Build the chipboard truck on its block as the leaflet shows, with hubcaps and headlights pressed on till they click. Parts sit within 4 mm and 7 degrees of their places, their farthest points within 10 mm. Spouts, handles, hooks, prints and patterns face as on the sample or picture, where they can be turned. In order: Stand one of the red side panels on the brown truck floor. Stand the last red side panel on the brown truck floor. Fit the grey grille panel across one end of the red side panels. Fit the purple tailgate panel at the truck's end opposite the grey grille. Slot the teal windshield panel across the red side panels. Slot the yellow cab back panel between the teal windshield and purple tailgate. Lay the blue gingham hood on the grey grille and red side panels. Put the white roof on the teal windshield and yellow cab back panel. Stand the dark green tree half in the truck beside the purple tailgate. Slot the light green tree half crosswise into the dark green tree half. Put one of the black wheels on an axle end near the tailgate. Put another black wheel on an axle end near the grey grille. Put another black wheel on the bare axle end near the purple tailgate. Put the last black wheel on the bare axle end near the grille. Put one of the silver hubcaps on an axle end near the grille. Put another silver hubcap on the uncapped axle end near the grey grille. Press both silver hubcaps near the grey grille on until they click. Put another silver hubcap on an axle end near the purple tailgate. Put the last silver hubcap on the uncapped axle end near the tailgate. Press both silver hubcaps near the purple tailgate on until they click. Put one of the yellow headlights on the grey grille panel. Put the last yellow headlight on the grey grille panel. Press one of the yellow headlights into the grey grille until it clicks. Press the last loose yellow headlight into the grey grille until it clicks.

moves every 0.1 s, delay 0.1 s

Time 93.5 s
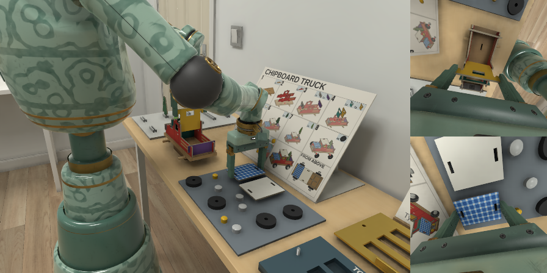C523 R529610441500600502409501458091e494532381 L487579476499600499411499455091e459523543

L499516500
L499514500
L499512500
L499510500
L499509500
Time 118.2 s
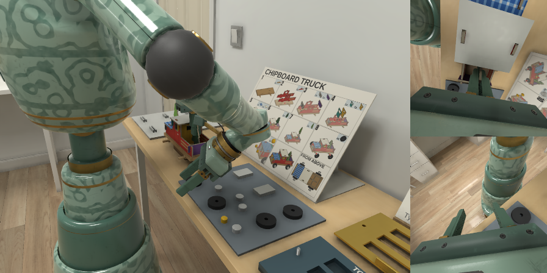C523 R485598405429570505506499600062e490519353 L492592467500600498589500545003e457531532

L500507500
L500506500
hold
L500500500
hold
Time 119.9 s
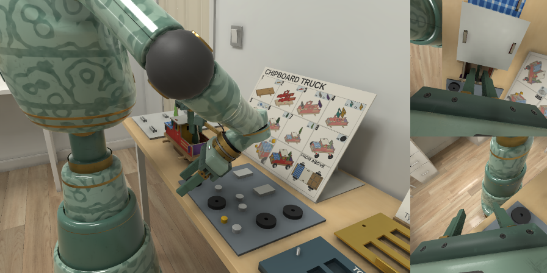C523 R485598405429570505507499600062e490519353 L491588467500600498589500545015e458530532

L496467515
L489483538
L483496555500500500504
L481501562e466497552
L481502562500499501504e461495550
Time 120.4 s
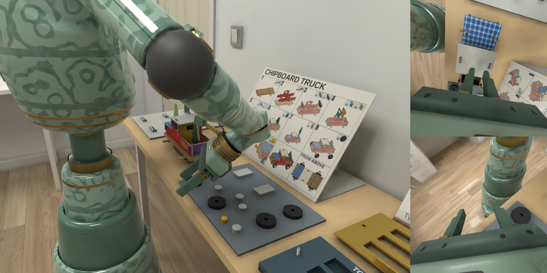C523 R485598405429570505507499600062e490519353 L487578484501600498589500545019e456524548

L481501562e458491547
L481501562501500501504e455488544
L481501562
L481501561
L482501557
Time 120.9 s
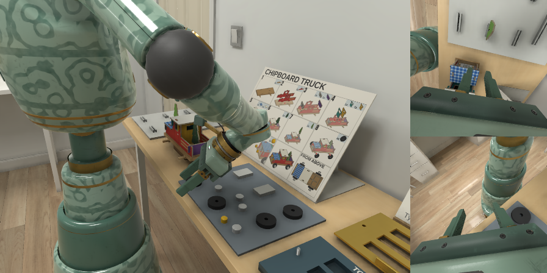C523 R485598405429570505507499600062e490519353 L477578517501600498589500545028e434518572

L486504545
L492510525
L497512510
L499509503
L500505500
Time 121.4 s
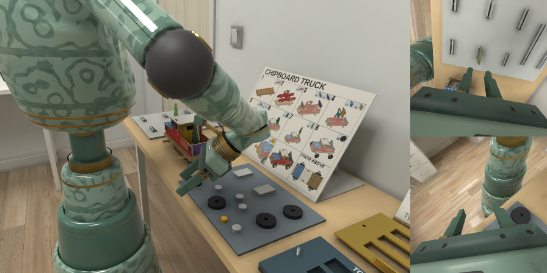C523 R485598405429570505507499600062e490519353 L473582533501600498589500545028e419513581

hold
hold
hold
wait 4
L499511499
L498522499
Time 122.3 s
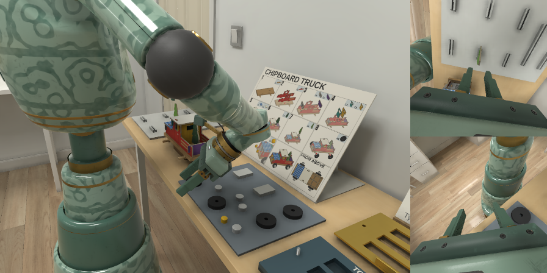C523 R485598405429570505506499600062e490519353 L473584533501600499589500545028e419513581

L498530500500500501500
L499533500
L499528500
L499518500
L500508500
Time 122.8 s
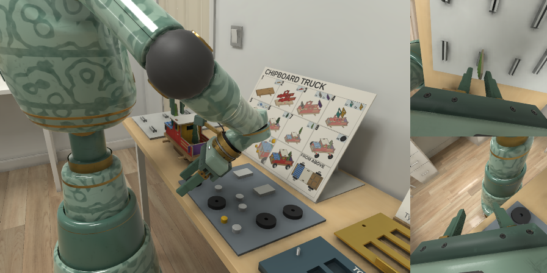C523 R485598405429570505506499600062e490519353 L472599533499600499589501545028e419520577

L500502500
hold
L500499500500500499472
hold
L500500500500500500500
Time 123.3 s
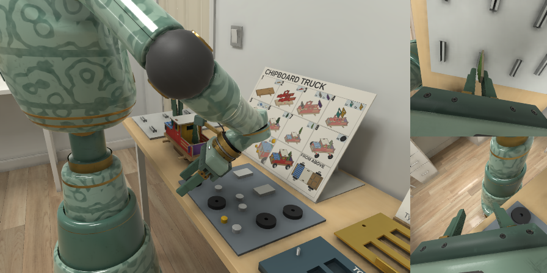C523 R485598405429570505507499600062e490519353 L472600533500600499589500545003e418521576

hold
hold
hold
L499491500
L499482500
L500470498500501500500
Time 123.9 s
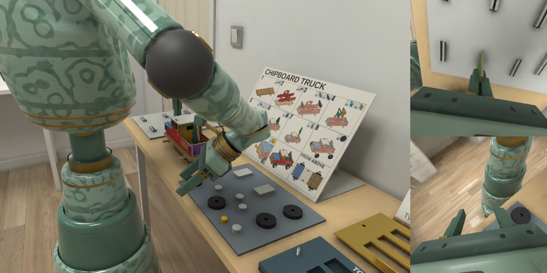C523 R485598405429570505507499600062e490519353 L472599533500600499589500545003e418520577

L502463493500504500500
L506462477500515500500
L510467460500527501500
L513471448500534501500
L515474444500537500500
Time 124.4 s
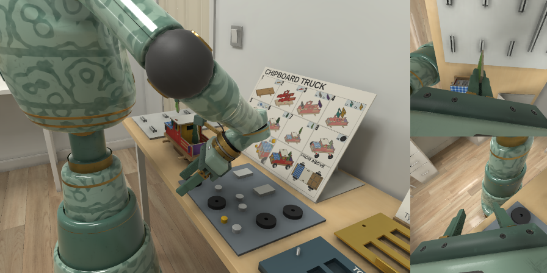C523 R485598406429570505506500600062e490519353 L474581524500600499597500525003e425516577

L515476442500538499500
L514476443500538500500
L514476443500538500500
L515476443499538500500e544496457
L514476443499538500500e540495453
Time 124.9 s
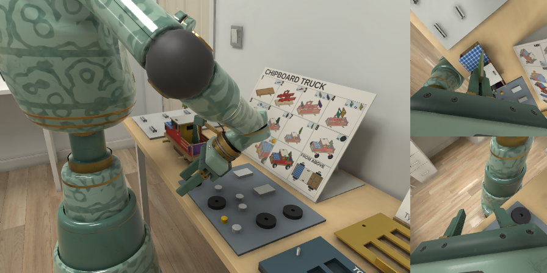C523 R485598405429570505506500600062e490519353 L482568493500600499590500456003e452516560

L514478445500537499500e535494452
L511490453500531499500e523501457
L508505465499523500500
L504518481499512500500
L501523495499504499500
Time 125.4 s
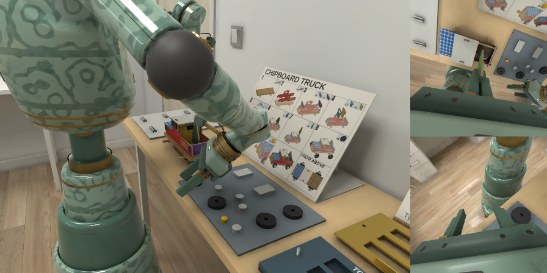C523 R485598405429570505506499600062e490519353 L488561467499600499548500412003e467516536

L499519501
L499511501
L500504500
hold
hold
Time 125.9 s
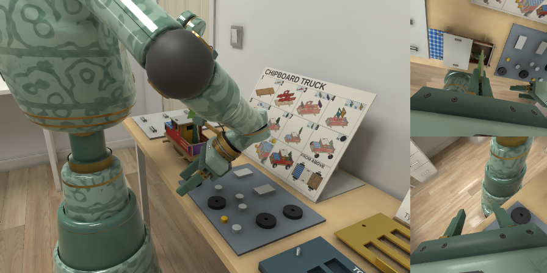C523 R485598405429570505506499600062e490519353 L488569465500600498545498411003e464522534

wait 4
L499501500
L499502500501500500500
L499503500
L498503500
L498504500500500501500
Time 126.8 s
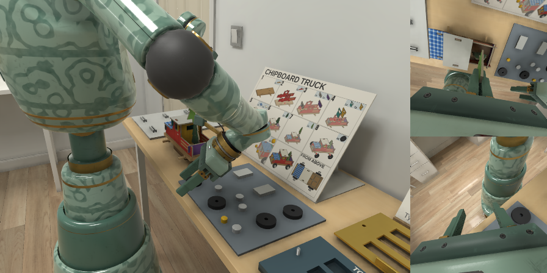C523 R485598405429570505507499600062e490519353 L488570465500600499545499411003e464522534

L499504501
L500504500
L500505500
L499505500
L499506501
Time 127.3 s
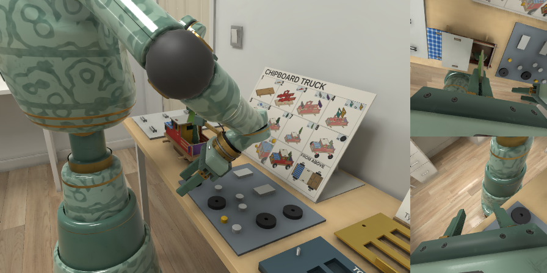C523 R485598405429570505506499600062e490519353 L488572465499600499545499411003e463524534

L499507501
L499507501
L499507500
L499507500
L499507501
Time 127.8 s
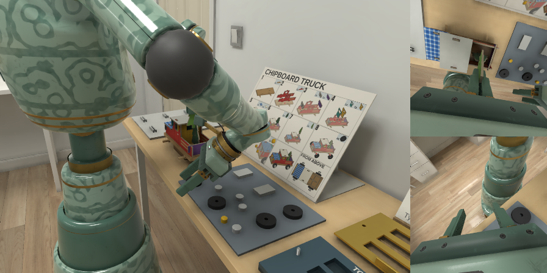C523 R485598405429570505507499600062e490519353 L488574465500600499545499411003e462525534

L499507501
L499507501
L499507500
L499507501e495507498
L499507501
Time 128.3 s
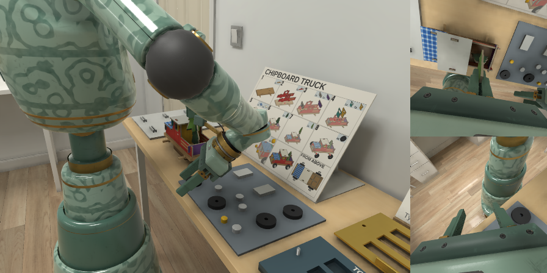C523 R485598405429570505506499600062e490519353 L488577465500600499545499411003e461527533

L499507501
L499507500
L499507500
L499506500
L499506501
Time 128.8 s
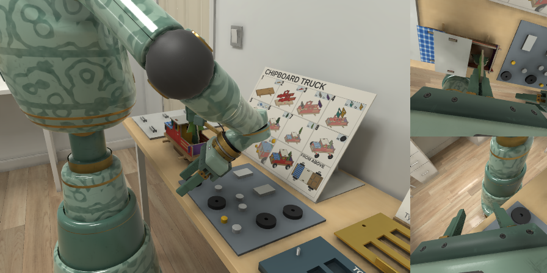C523 R485598405429570505506499600062e490519353 L488580465500600499545499411003e459529532

L499507501
L499507500
L499507500
L499507500
L500507501
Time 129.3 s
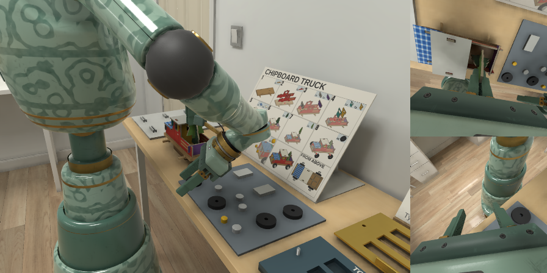C523 R485598405429570505507499600062e490519353 L488583465500600499545499411003e458530532

L500506501
L499507500
L499507500
L499507500
L499506501
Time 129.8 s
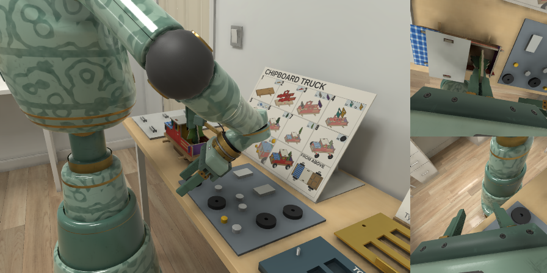C523 R485598405429570505506499600062e490519353 L488586465500600499545499411003e457532532

L499506501
L499507501
L499507501
L499507501
L499506501
